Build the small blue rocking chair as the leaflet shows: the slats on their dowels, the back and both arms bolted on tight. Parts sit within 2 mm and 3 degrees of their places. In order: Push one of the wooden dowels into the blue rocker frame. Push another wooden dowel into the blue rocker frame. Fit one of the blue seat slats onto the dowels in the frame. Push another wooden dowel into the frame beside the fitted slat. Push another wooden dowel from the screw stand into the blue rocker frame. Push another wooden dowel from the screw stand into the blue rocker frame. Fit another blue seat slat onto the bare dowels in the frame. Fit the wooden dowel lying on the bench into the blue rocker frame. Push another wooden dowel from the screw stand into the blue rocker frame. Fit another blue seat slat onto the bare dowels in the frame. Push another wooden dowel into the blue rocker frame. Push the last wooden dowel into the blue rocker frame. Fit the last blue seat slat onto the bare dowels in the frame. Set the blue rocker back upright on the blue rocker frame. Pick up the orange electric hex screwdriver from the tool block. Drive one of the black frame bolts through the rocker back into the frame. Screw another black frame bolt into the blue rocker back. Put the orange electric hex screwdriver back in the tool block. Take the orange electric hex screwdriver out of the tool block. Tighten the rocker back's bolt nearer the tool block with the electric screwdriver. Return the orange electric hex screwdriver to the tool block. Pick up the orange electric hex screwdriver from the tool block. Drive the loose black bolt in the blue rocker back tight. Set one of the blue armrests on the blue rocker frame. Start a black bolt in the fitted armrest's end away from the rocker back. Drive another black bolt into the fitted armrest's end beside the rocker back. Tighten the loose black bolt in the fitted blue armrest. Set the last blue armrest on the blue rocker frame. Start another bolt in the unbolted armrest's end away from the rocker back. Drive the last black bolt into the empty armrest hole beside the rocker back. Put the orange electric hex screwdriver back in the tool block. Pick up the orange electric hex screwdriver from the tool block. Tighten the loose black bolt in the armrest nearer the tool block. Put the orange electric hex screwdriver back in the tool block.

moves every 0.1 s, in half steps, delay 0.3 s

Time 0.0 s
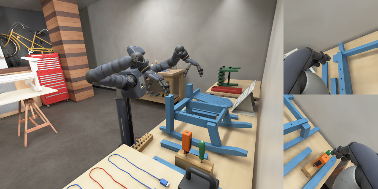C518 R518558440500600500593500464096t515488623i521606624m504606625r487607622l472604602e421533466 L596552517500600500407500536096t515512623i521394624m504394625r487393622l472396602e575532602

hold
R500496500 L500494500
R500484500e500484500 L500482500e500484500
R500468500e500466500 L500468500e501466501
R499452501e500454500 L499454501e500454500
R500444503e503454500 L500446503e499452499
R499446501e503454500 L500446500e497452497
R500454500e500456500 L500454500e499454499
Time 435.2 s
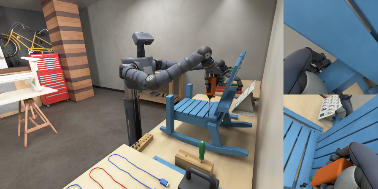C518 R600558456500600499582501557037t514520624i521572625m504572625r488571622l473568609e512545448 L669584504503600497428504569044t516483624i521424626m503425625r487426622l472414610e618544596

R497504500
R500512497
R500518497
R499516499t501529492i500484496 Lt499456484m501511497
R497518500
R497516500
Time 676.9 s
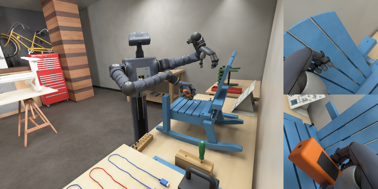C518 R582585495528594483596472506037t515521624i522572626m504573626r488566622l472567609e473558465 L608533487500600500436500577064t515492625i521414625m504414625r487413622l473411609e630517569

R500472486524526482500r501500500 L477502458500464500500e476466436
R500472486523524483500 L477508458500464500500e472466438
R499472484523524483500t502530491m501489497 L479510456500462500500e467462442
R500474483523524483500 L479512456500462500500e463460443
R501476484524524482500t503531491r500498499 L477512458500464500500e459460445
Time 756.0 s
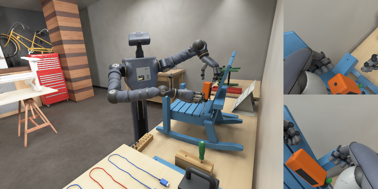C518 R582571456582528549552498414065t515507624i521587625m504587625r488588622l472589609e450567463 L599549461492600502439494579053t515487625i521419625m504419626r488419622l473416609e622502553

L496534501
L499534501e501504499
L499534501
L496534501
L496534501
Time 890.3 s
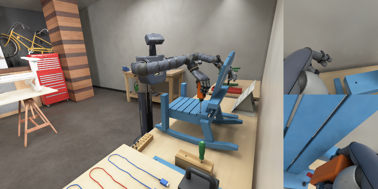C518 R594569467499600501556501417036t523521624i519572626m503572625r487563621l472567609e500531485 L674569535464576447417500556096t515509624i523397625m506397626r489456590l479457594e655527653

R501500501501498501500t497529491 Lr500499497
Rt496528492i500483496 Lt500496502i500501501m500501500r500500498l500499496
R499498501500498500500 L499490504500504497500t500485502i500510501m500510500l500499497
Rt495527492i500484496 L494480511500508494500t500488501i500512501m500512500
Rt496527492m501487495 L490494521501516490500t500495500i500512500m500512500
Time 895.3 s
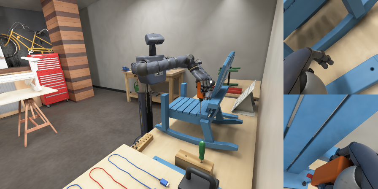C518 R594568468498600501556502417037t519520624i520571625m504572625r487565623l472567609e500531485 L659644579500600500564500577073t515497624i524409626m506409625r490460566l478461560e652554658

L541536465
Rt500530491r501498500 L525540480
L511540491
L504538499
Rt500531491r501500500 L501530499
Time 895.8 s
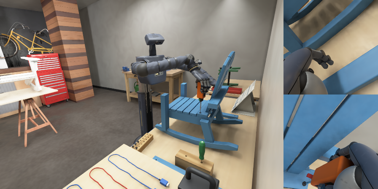C518 R594569467498600501556502417037t519520624i520571625m504572625r487567622l472567609e500531485 L670654569499600500564500577073t515497624i524409626m506409625r490460566l478461560e652563640

L499518501
hold
hold
Lt500497500m500502500
L500498500t500494500i500503500m500505500
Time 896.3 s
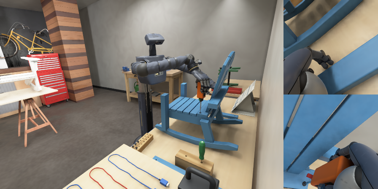C518 R594568468498600501556502417037t519520624i520571625m504572625r487566623l472567609e500531485 L670660569500600500564500577073t515497624i524409626m506409625r490460566l478461560e650568637

Lt500494500m500505500
Lt500494500i500504500m500505500
Lt500495500i500504500m500505500
Lt500495500m500505500
Lt500496500i500504500m500505500
Lt500496500i500504500m500505500
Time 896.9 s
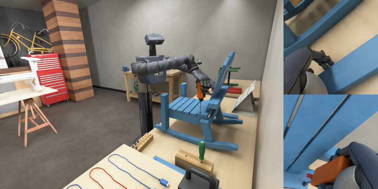C518 R594568468498600501556502417037t519520624i520571625m504572625r487566623l472567609e500531485 L670660569500600500564500577062t515490624i524413626m506415625r490460566l478461560e650567637

Lt500501500i500504500m500499500
Li500504500m500499500
Li500504500
Lt500497500i500501500m500502500
Lt501487499i499506499m500507499r500500498l501500498
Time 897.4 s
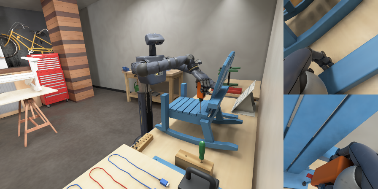C518 R594568468498600501556502417037t519520624i520571625m504572625r487566623l472567609e500531485 L670660569500600500564500577055t515488624i524419626m506418625r490460566l478461560e650567637

Lt501477497i499510499m500511498r500500497l501500497
Lt502473495i499513498m500513497
Lt502475495r500500497l501500497
Lt502474495i499515498m499514497r500500497
Ll500500498
Lr500500497l500500498
hold
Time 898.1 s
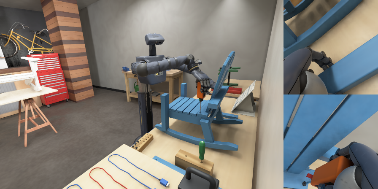C518 R594568468498600501556502417037t519520624i520571625m504572625r487566623l472567609e500531485 L671660569500600500564500577051t515485624i524420625m507420625r490460562l479461556e650567637

L499480501i499514498r500500497l500499498
L494450500
L486418497e518444538
Rt499531491r499499500 L472394494t502473494r499499498l500499498e518432547
L463386494e516434547
L462386493500498500500e509440548
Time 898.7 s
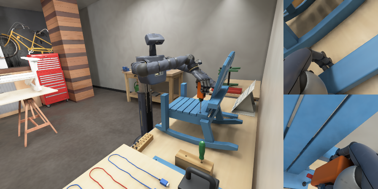C518 R594569468498600501556502417037t519520624i520571625m504572625r487566623l472567609e500531485 L670654569500600500564500577051t515486624i524420625m506420625r491460558l479460553e652561642

Rr500501500 L463388494r500498499l500499499e506444540
L463388494e503448534
L462388496
R499496501 L462388496500498503500
Rr500499500 L460390494
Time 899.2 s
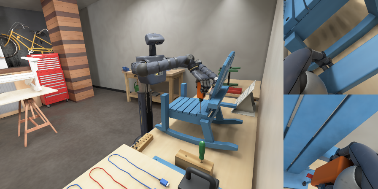C518 R594569468498600501556502417037t518520624i520571625m504572625r486566623l472567609e500531485 L661625567501600500564500577050t515486624i524420625m506420625r490458556l478458551e655545653

L456392493
L452392492500500500500e499466513
L448396493e496462510
Rr500501500 L442398490500498500500
L438402492
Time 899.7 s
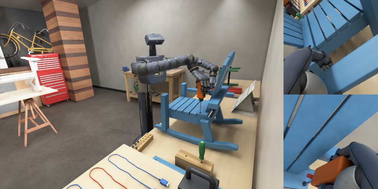C518 R594569468498600501556502417037t518520624i520571625m504572625r486566623l472567609e500531485 L650597566500600500563500578050t515486624i524420625m506420625r490457556l478458551e654536660

L436406485
Rr501499500 L438416477
L452450460
L469490443
L484518439t501473494e508492441
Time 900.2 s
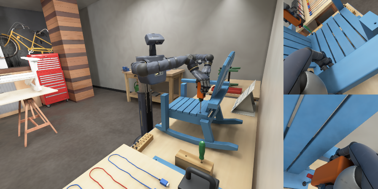C518 R594568468498600501556502417037t518520624i520571625m504572625r486567623l472567609e500531485 L635572563500600500562500578050t515486624i524420625m506420625r490457556l478458551e654529657

L491524446
L496514465
L496504487
L499496501499498499500
L499496504
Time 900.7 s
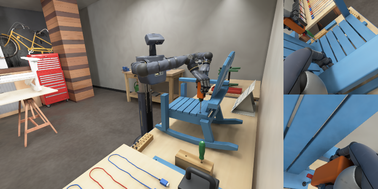C518 R594569467498600501556502417037t518520624i520571625m504572625r487566623l472567609e500531485 L628572549500600501562500578050t515485624i524420625m506420626r490457556l478458551e656527644

hold
hold
L499502501
L497510506497500500500
L497514506
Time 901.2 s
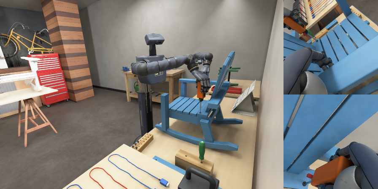C518 R594568468498600501556502417037t518520624i520571625m504572625r487566623l472567609e500531485 L628572548500600500562500579050t515485624i524420625m506420626r490457556l478458551e656527644

L499512504499498499500
L499506501
hold
hold
hold
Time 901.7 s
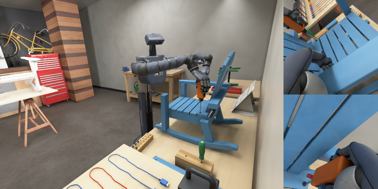C518 R594568468498600501556502417037t518520624i520571625m504572625r487566623l472567609e500531485 L628575549501600499561500579050t514485624i524420625m506420626r490457556l478458551e656529645

hold
Lt501480497i499510499m500510498
Lt501486498i499507499m500508498
L500500500t501489499i500505500m500506499
Lt501492499i500504500m500505499
Lt501493499i500503500m500504499l500500501
Lt501494499m500503499r500500502l501501502
Lt501495500i500502500r500501503
L499502501t501496500m500502500r500501502
Lt500499500i500501500m500501500r500500499l500500499
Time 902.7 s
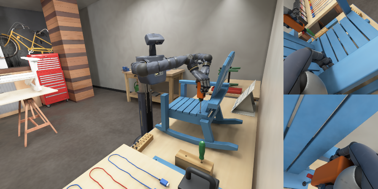C518 R594568468498600501556502417037t518520624i520571625m504572625r487566623l472567609e500531485 L628575549501600499561500579052t514487624i524420626m506420625r490457556l478458551e656529645

Lt500501500i500499500m500499500
Lt500502500i500498500m500498500
Lt500503500i500496500m500496500r500499499l500499499
Lt500504500i500495500m500495500
Lt501508500i500491500m500492500r500500503l500500503
Lr500501504l500501503
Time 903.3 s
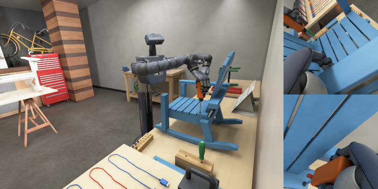C518 R594568468498600501556502417037t518520624i520571625m504572625r487566623l472567609e500531485 L628576549501600499561500579056t514489624i524419626m506418625r490458557l478459551e656529645

Ll501502506
Lr500502504l500501503
Lr500502504l500500503
Ll500500502
L500496500r500500502
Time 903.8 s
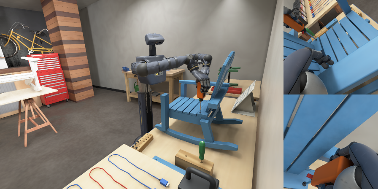C518 R594568468498600501556502417037t518520624i520571625m504572625r487566623l472567609e500531485 L628576549501600499561500579073t515497624i524409626m507410625r490458560l478460556e656529645

L501482501r500500502
L500464503l501500501
L499458501
L499462501r500500501l500501501
L500478500l500501501
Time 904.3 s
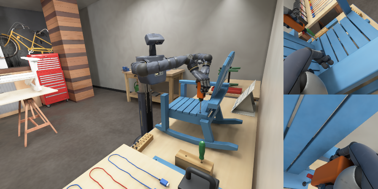C518 R594568468498600501556502417037t518520624i520571625m504572625r487566623l472567609e500531485 L628573549501600499561500579073t515498624i524409626m507410625r490460565l478460558e656528645

L500492500
hold
hold
L517500489500502500500
L534502474e501498476
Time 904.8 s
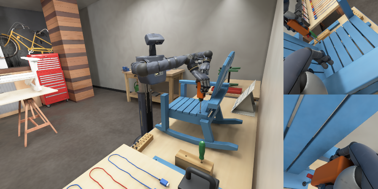C518 R594568468498600501556502417037t518520624i520571625m504572625r487566623l472567609e500531485 L628567549501600499561500579073t515498624i524409626m507410625r490460566l479461560e656526644

L544502465e501498467
L547502462500502500500e500496463
L549502462
L547502465500502500500
L534514474
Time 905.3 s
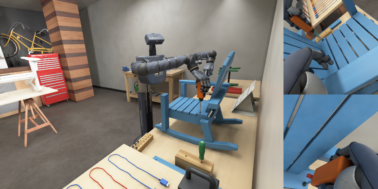C518 R594569468498600501556502417037t518520624i520571625m504572625r487566623l472567609e500531485 L637567542500600499562500578073t515498624i524409626m507410625r490460566l479461560e656526638

L520526486
L508534494
L503532500
Ri501485496m500486495r500501500 L501522504
L504508507
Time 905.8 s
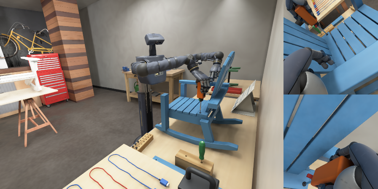C518 R594568468498600501556502417037t518520624i520571625m504572625r487566623l472567609e500531485 L644572536500600500563500578073t515498624i524409626m507410625r490460566l479461560e656529631

L506500508
Rr500499500 L504498510
hold
L500498503
L497486497
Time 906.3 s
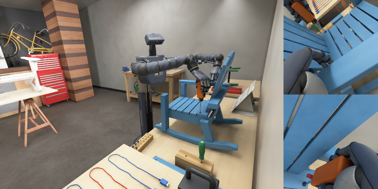C518 R594568468498600501556502417037t518520624i521571625m504572625r487567623l472567609e500531485 L646575537500600499563500578073t515498624i524409626m507410625r490460566l479461560e656530633

L496472496
L496460496
L497456500e497476497
L499468501
hold
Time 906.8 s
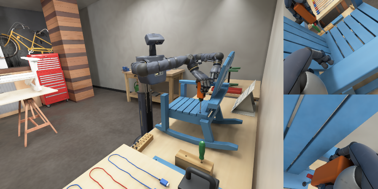C518 R594568468498600501556502417037t518520624i521571625m504572625r486566623l472567609e500531485 L645570537500600500563500578074t515498624i524409626m506409625r490460566l479461560e656528632

hold
hold
hold
L480500514
L462500530
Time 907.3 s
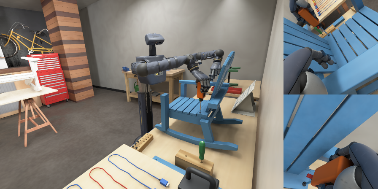C518 R594568468498600501556502417037t518520624i521571625m504572625r486566623l472567609e500531485 L645566537500600499563500578074t515498624i524409626m506409625r490460566l479461560e656526632

L452500540
Rt500530491r500501500 L449500543
L448502541
L448502541e497492537
Ri499485496r500499500 L448502541
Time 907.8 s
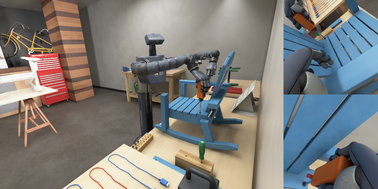C518 R594568468498600501556502417037t518519624i521571625m504572625r486566623l472567609e500531485 L636567544501600499563500578074t515498624i524409626m506409625r490460566l479461560e656526640

L448502541
L448502541
L448500541
Rt500531490r500501500 L448500541
L451504538
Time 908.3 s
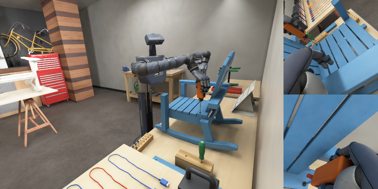C518 R594568468498600501556502417037t518519624i520571625m504572625r486566623l472567609e500531485 L622567555501600499563500578074t515498624i524409626m507409625r490460566l479461560e655526649

L462514530
Rr501499500 L475526520
L487534510
L494536503e500504500
L496522499
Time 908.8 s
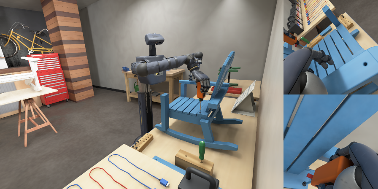C518 R594568468498600501556502417037t518520624i520571625m504572625r486567623l472567609e500531485 L611570563501600499563500578074t515498624i524409626m506409625r490460566l479461560e654527655

L494508494
L493500493
Ri500484496r500501500 L494498492
L494498492
L494500494
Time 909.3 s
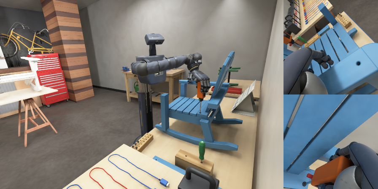C518 R594568468498600501556502417037t518520624i520571625m504572625r487566623l472567609e500531485 L610575563500600500563500578074t515498624i524409626m506409625r490460566l479461560e655528654

Rr500498500 L494500497
L497498500
L503496506
Rr500501500 L507492510
L506478508
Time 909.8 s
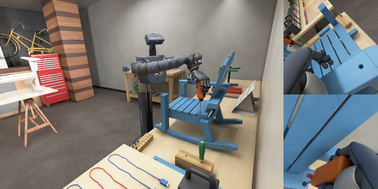C518 R594568468498600501556502417037t518520624i520571625m504573625r486566623l472567609e500531485 L609575561500600500563500578074t515498624i524409626m506409625r490460566l479461560e655527652

L501466504
L500462500
L499466501
Rt499531491r501499500 L499480501
L499492501
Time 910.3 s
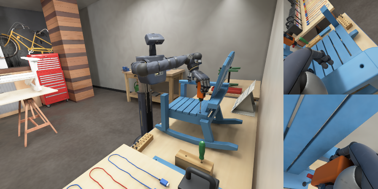C518 R594568468498600501556502417037t518520624i520571625m504573625r486567623l472567609e500531485 L610569562500600499563500578074t515498624i524409626m506409625r490460566l479461560e654526654

hold
hold
Rt499530491i500485496m501486495r500501500 L520500486
L538502470
L548502463
Rr500498499 L551502460e503494472
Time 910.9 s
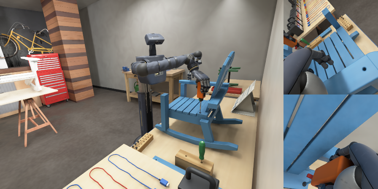C518 R594568468498600501556502417037t518520624i520571625m504573625r487566623l472567609e500531485 L610566562500600499563500578074t515498624i524409626m507409625r490460566l479461560e655525653

L551502460
L551500460
L549500462500502500500
L551502460
L551502460
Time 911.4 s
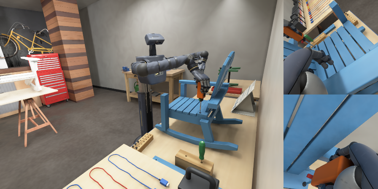C518 R594568468498600501556502417037t518520624i520571625m504573625r486566622l472567609e500531485 L623567552500600500563500578074t515498624i524409626m506409625r490460566l479461560e655525645

L551502460
L551500463e499494462
L548502463e499498462
L538512470e499504470
L525526480
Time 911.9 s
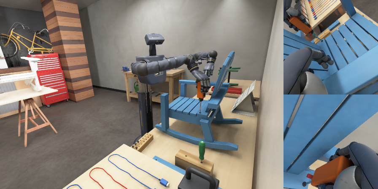C518 R594568468498600501556502417037t518520624i520571625m504573625r486566622l472567609e500531485 L637568541500600500564500577074t515498624i524409626m506409625r490460566l479461560e656526635

L513536493
L504534499
L501522504
L503506508
L504498510
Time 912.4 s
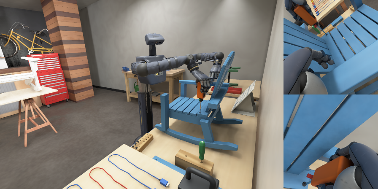C518 R594569468498600501556502417037t518520624i520571625m504573625r486566622l472567609e500531485 L644573535500600500563500577074t515498624i524409626m506409625r490460566l479461560e656529631

L506498508
L504500507
L504500507
L503500506
Rt501531491
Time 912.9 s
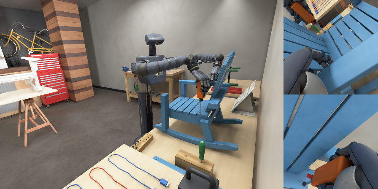C518 R594568468498600501556502417037t518520624i520571625m504573625r486566622l472567609e500531485 L645575537500600500563500577074t515498624i524409626m506409625r490460566l479461560e656530632

L497496497
L493490493
L494476494
L497464497
L497460500
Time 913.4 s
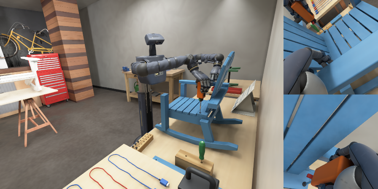C518 R594568468498600501556502417037t518520624i520571625m504573625r486566622l472567609e500531485 L646575537500600500563500577074t515498624i524409626m507409625r490460566l479461560e656530632

L499466501
L499480501
hold
hold
hold
